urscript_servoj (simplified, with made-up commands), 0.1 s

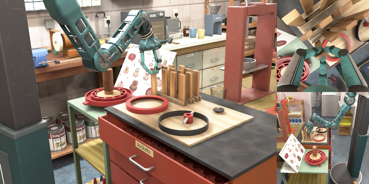R joints 5 23 105 0 -93 157, 525 -73 133, -7 -25 -97, -97 -21 13, 10, tips 0 -13 152, 10 6 151, -12 7 152. Torso joints 834. Base. Camera -541 -871 481, 73 61 -32, 63 -77 -4
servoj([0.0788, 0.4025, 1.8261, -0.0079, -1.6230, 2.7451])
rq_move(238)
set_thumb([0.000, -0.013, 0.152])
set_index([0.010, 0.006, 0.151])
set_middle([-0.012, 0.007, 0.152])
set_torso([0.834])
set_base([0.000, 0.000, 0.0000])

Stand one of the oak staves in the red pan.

servoj([0.0768, 0.4222, 1.8468, -0.0116, -1.6638, 2.7497])
rq_move(255)
set_thumb([0.000, -0.001, 0.146])
set_index([-0.002, -0.002, 0.144])
set_middle([0.002, -0.001, 0.143])
